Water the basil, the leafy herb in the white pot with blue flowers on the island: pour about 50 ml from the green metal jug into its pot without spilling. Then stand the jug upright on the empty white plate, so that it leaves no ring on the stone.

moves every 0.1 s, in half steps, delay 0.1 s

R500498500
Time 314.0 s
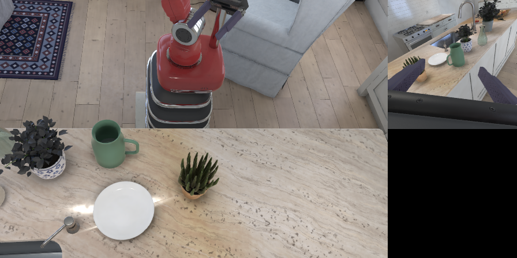C558 R535694468441532426434534567128

R496500495
R493506487503502500500
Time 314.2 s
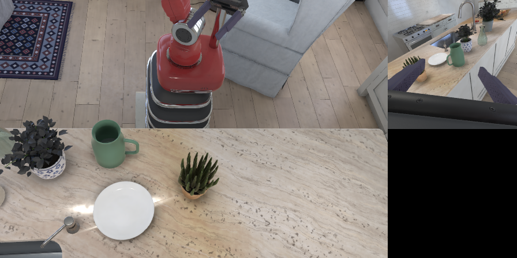C558 R535694468441532426434534567128

R484516472506506499500
R474526455507510498500
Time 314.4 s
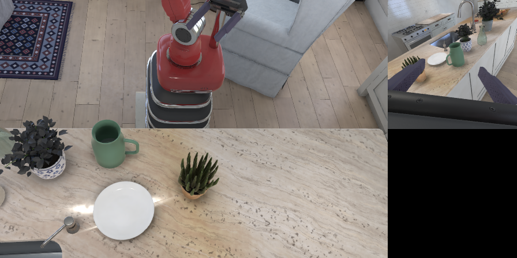C558 R534696466440533427435533568128

R467532442507514498500
R463536436510514497500
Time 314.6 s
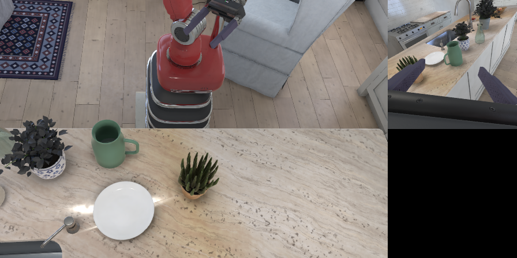C558 R532698462438534429437532571128

R462538431511514499500
R459542426512514497500
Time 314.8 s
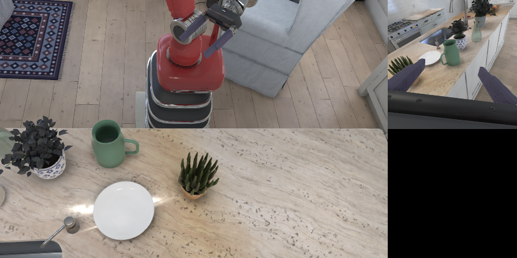C558 R526703454434538436442529576128

R455548417512516497500
R452548415512518497500
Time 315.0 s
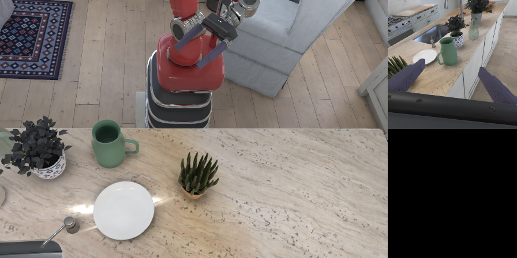C558 R523706447431541440446526580128

R453548413512518497500
R453548413512518497500
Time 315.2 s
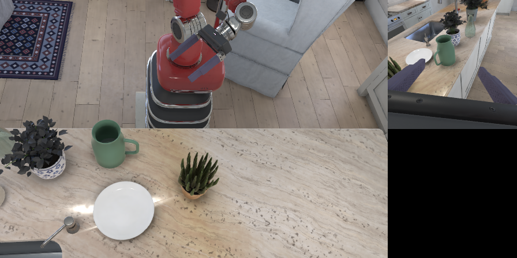C558 R517713436427545449453522586128

R453548413512518497500
R453548413512518497500
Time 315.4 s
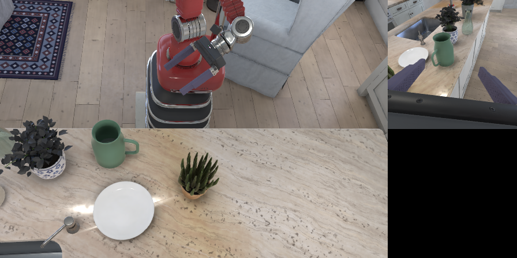C558 R511718427424548456460518590128

R453548413512516497500
R453548413511516499500
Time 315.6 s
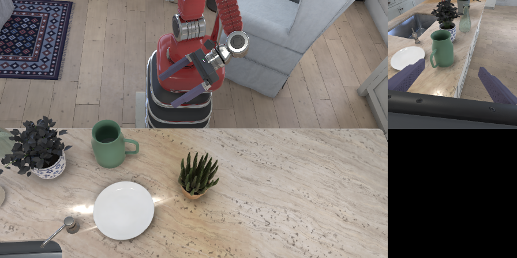C558 R506724418422551464466514593128

R456548413511518499500
R456546413512518497500
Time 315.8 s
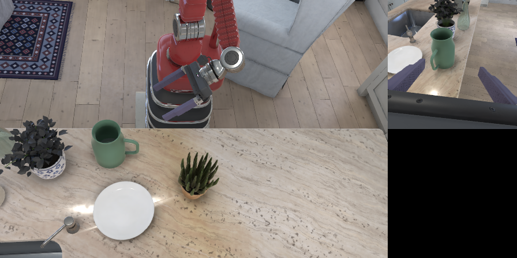C558 R501729409420553471472511596128

R456544416512516497500
R460540427511514499500
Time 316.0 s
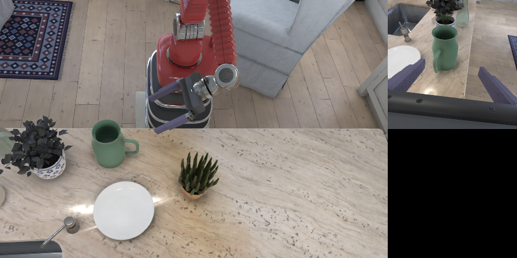C558 R496734400420556479479506598128

R468534440508512499500
R479520459506508499500
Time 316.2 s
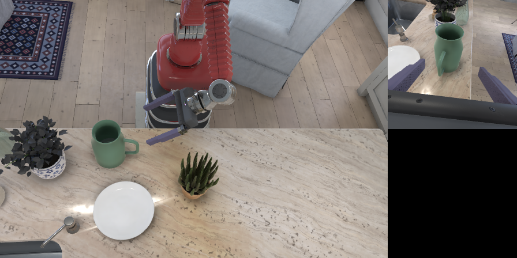C558 R493738395419557485483503599128

R488510476503504500500
R496504489
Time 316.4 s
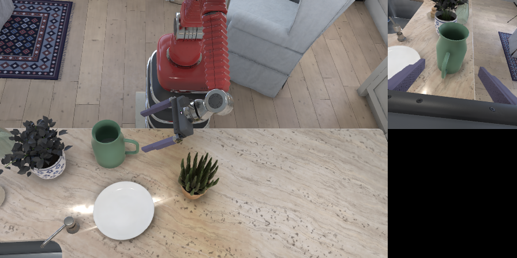C558 R490741389419558490487500599128

hold
hold
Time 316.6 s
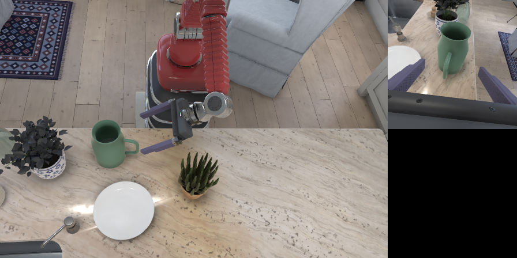C558 R490741388419558490488500599128

hold
R500496500
R497498500
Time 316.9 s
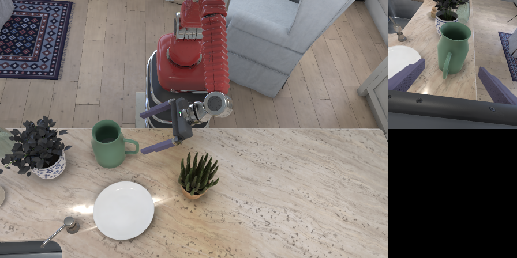C558 R490741388419557490487500599128

R490504500
R481512498
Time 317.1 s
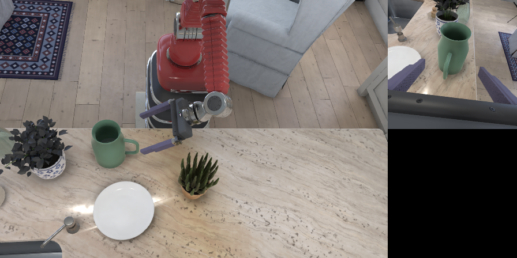C558 R489741388419557490487500599128

R464524495
R446536491
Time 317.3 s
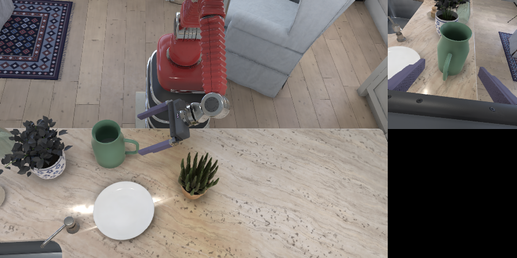C558 R487743388419557490487500599128

R430548489
R422554490
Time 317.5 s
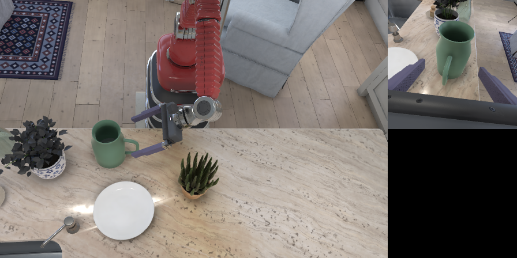C558 R481748387419557490487500599128

R422554490
R427550490
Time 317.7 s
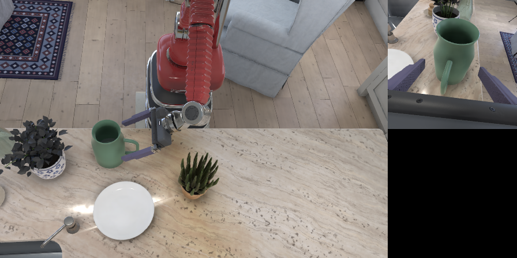C558 R472754386419558490487500599128

R438540492
R451532495
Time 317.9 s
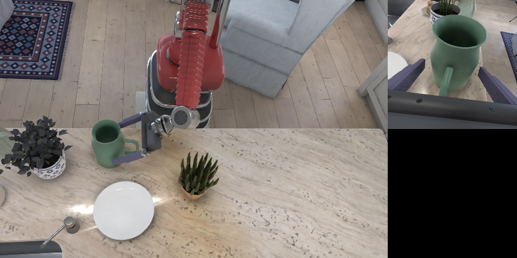C558 R465759385419558490487500599128

R467522497
R477514497
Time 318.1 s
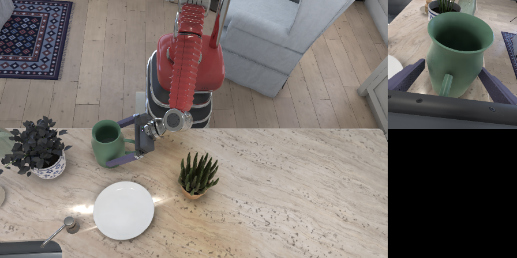C558 R460763384419558490487500599128

R488504499
hold
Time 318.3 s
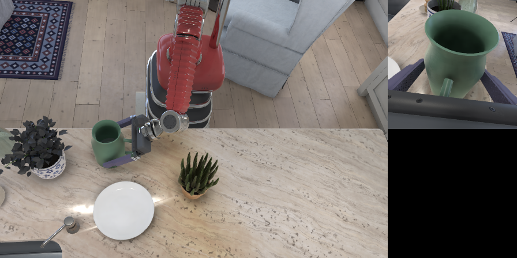C558 R458764384419558490487500599128

hold
R502498501500500500460
R502498501500500500460
R500498500500500500460
hold
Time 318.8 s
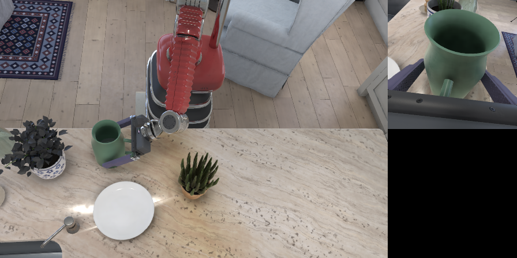C558 R458764384419557490487500599128

hold
R500496503500500500460
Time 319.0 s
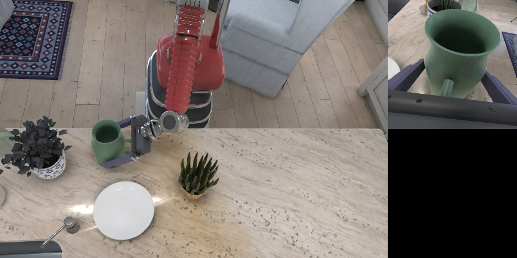C558 R458764384419557490487500599122

R500496503500500500460
R500496500500500500490
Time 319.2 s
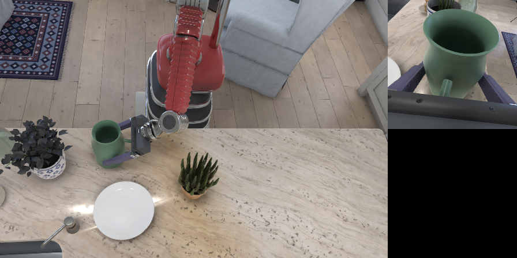C558 R458764384419558490487500599109

R500496500500500500490
R500496500500500500490
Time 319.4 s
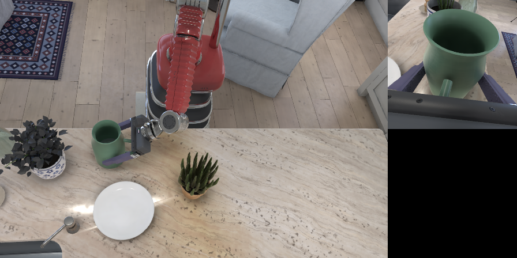C558 R458764384419558490487500599109

hold
hold
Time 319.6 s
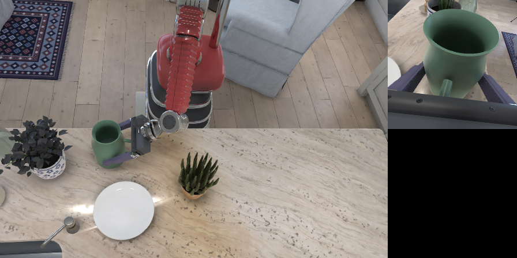C558 R458764384419557490487500599109

hold
hold
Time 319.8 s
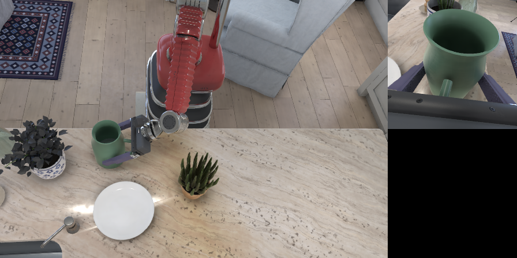C558 R458764384419558490487500599109

hold
hold
